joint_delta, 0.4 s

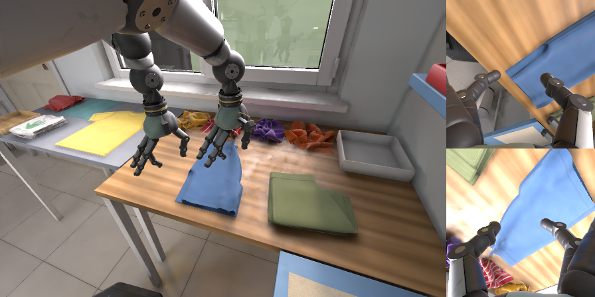R joints 107 -10 -128 57 -64 34 -22, 629 28 128, 2 -3 -100, -100 -4 -2, 59, tips 0 -39 145, 23 103 129, 0 37 147, -23 103 129. L joints 106 33 -112 117 -68 5 -5, 462 120 114, 3 -7 -100, 100 3 3, 58, tips 0 39 145, 23 -102 129, 0 -37 146, -23 -103 129. Torso joints 678. Base. Camera 358 -384 482, 40 71 -58, 85 -52 -5

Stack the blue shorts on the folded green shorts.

R486500510503490469341501t500500500i500499500m500500500r500500500 L474519505436525481581501t500501500i500500499m500500500r500500500 B500500500
